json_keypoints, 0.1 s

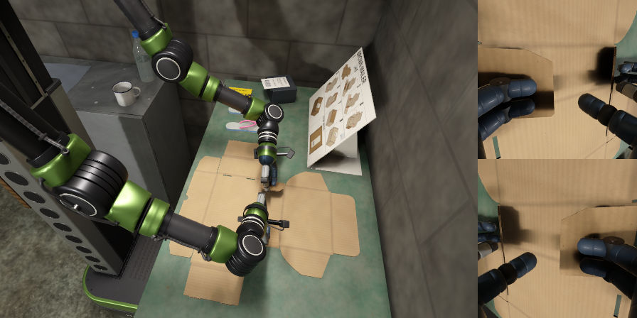R 575 -57 46, 18 54 -82, 11 -84 -53, 40, tips 0 -29 130, 12 27 131, -12 29 131. L 577 54 46, 17 -55 -82, -12 -84 53, 41, tips 0 29 129, 12 -28 131, -12 -30 131. Base. Camera 577 -500 804, -12 65 -75, 99 17 0
{"right": {"points": [553.7, -121.9, 144.6, 572.0, -31.5, 62.1, 578.4, -82.3, 30.0], "thumb": [0.0, -29.1, 129.8], "index": [11.5, 27.5, 130.9], "middle": [-11.5, 29.4, 131.0]}, "left": {"points": [556.8, 119.7, 144.8, 572.9, 28.6, 62.5, 580.5, 79.6, 30.1], "thumb": [0.0, 29.1, 129.5], "index": [11.5, -28.0, 130.7], "middle": [-11.5, -29.7, 131.0]}, "base": [0.0, 0.0, 0.000]}

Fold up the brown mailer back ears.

{"right": {"points": [551.9, -132.7, 174.6, 571.8, -49.9, 84.7, 577.3, -103.7, 57.0], "thumb": [0.0, -29.2, 129.8], "index": [11.5, 27.4, 131.2], "middle": [-11.5, 30.1, 131.0]}, "left": {"points": [554.4, 130.6, 175.1, 572.3, 47.6, 85.0, 579.1, 101.9, 57.2], "thumb": [0.0, 28.8, 129.8], "index": [11.5, -28.1, 130.6], "middle": [-11.5, -30.6, 131.4]}, "base": [0.0, 0.1, 0.000]}
